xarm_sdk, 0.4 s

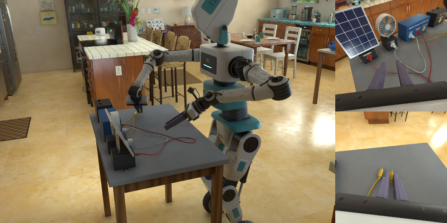R 482 -324 37, -24 -66 -71, -94 35 0, 12. L 470 244 144, 73 -38 -57, -47 -88 0, 33. Base. Camera 897 1615 736, -28 -90 -34, -95 31 -3
right.set_servo_cartesian([482.3, -324.1, 36.8, -179.7, -44.6, -110.5])
right.set_gripper_position(77)
left.set_servo_cartesian([470.4, 244.4, 144.4, -179.7, -55.3, -28.0])
left.set_gripper_position(218)
base.move(0.0, 0.0, 0.0)

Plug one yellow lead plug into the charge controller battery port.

right.set_servo_cartesian([491.9, -302.4, 61.2, -180.3, -44.7, -93.0])
right.set_gripper_position(1)
left.set_servo_cartesian([470.4, 244.4, 144.5, -179.7, -55.3, -28.0])
base.move(0.1, 0.0, 0.0)
